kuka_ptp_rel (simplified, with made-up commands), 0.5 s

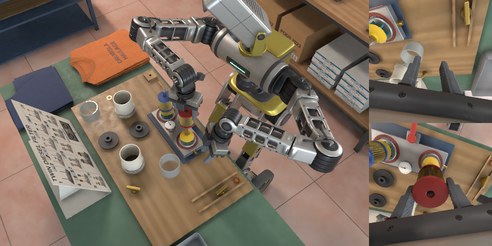R joints 112 19 -90 103 113 -92 63, 361 -16 237, -1 0 -100, -37 93 0, 57. L joints 110 53 -97 124 -88 74 -141, 410 142 194, 29 -19 -94, 55 84 0, 36. Torso joints 343. Base. Camera 849 550 1262, -37 -43 -82, -74 67 -2

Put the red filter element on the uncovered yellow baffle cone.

R: PTP_REL {A1 -5.46, A2 0.07, A3 -6.09, A4 3.91, A5 -7.17, A6 7.20, A7 1.97}
R: GRIP(49.6)
